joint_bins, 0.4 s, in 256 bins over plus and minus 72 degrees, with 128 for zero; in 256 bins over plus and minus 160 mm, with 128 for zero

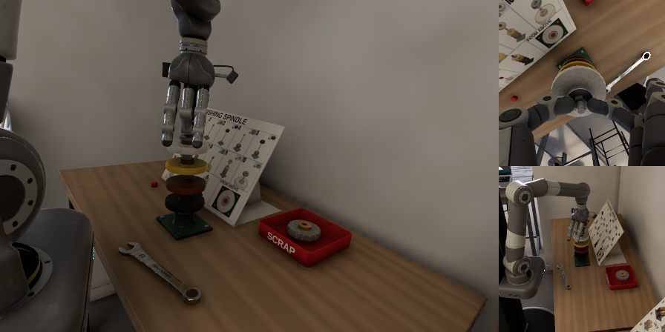R joints -54 7 -5 105 -25 84 136, 357 337 242, -2 -7 -100, -35 -93 7, 17, tips 0 -22 158, 30 104 173, 0 18 159, -30 95 176. Torso joints 630. Camera 199 -324 374, 42 86 -28, 91 -41 11

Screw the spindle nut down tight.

132 126 135 131 125 123 54 42 128 126 128 128 131 126 128 130 128 128 134 125 128
